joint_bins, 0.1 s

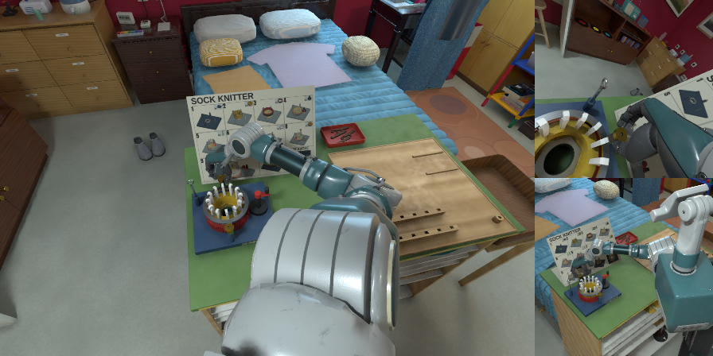R joints -22 47 27 92 55 -52 -7, 401 -535 99, 0 0 -100, 98 -19 0, 23, tips 15 27 125, 24 65 125, 6 64 125, -10 42 56, -22 42 51. Torso joints 805. Base. Head -70 50. Camera 77 -78 742, 22 -60 -77, -94 -34 0

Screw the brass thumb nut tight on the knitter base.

135 135 122 113 159 118 78 73 128 127 128 128 129 128 128 130 128 128 128 128 128 128 128 128 128 128 128 128 128
